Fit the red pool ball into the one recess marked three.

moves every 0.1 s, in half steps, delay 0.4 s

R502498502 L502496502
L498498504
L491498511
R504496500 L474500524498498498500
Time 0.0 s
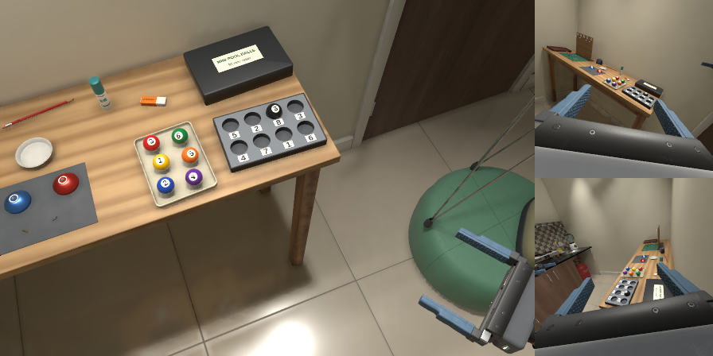C561 R549629467428507431431497572110e703676509 L564654301419507559559495581110e727657310

L457502537496498496500
L439504549495498492500
R502498502 L426504562493498490500
L419506566493496490500
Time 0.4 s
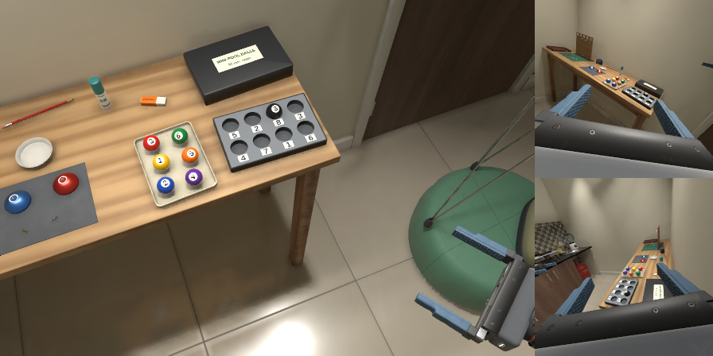C561 R548629468428507431431497572110e703676509 L561654304419508558558495581110e725658309

L417508568493496490500e423516468
L415508570491496489500e414518470
L417508568489494487500e410520479
L417510568491494487500e403526493
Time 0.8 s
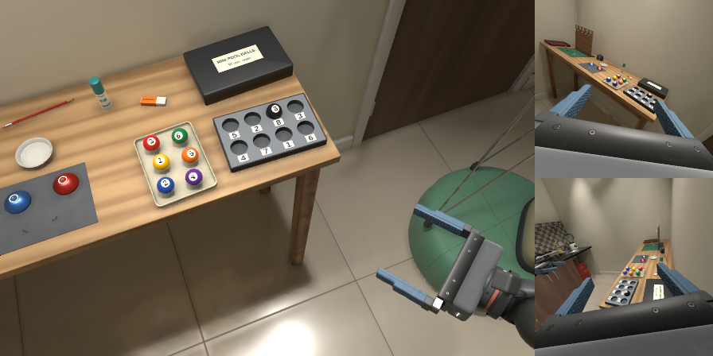C561 R548629467428507431431497572110e703676509 L545656315419515556556495582110e714660302

L415510568491494487491e395534512
L415512566489494485500e392538530
L417514566489494485485
L417514566489496485500
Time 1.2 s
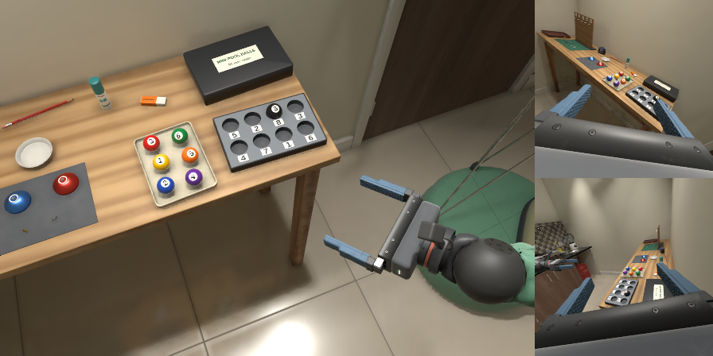C561 R548629467428507431431497572110e703676509 L527659329419525552553495585110e696664298

L418516564491496485492
L416516564491494485500e389538594
L418518564489494487493e393538626
L419518566489494487500e394530636
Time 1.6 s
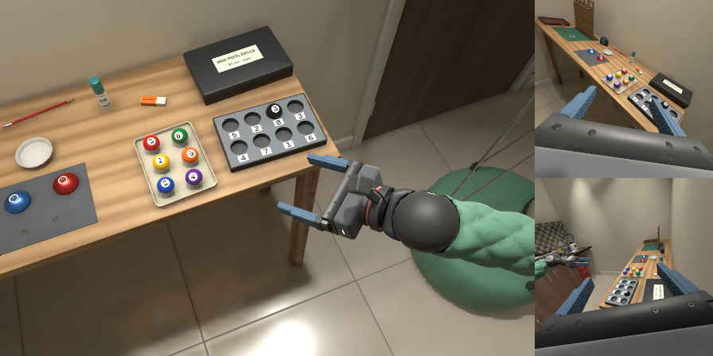C561 R548629468428507431431497572110e703676509 L508662343420537547549496587093e674672306

L417520566489494487492e392520642
L416524564491494487500e395508630
L418526562491496487493e401496628
L418528560491496487500e403486605
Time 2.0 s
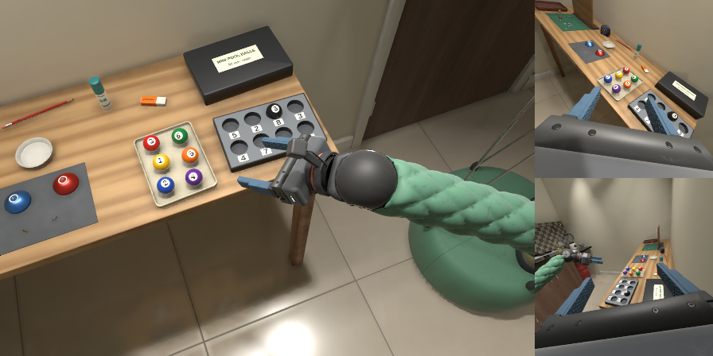C561 R548629468428507431431497572110e703676509 L490667356423548541546497589078e653679328

L420532560491494489496e409480575
L420536556491494489500e413476565
L420540556493496490500e414470589
L426542552495498492500e422470580
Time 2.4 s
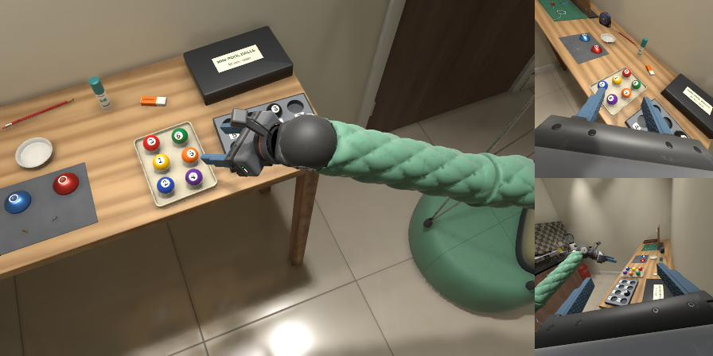C561 R548629468428507431431497572110e703676509 L472673369427558536543498590063e633679353

L433546547496498494500e432470553
L446544534e446476524
L460538525e459480515
L475530512e471486508
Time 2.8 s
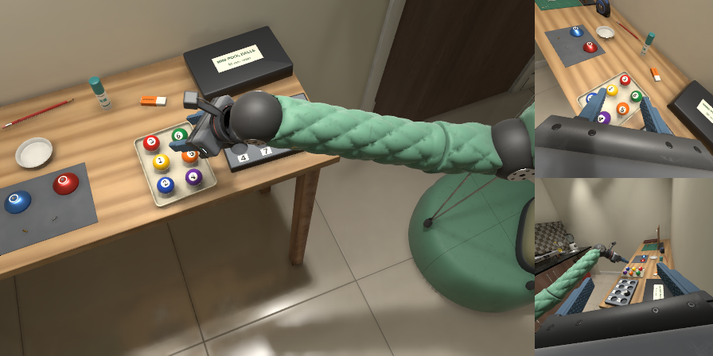C561 R548629468428507431431497572110e704676509 L454682381431565531540499591059e616674368

L486520507e478488504
L494508502
hold
hold
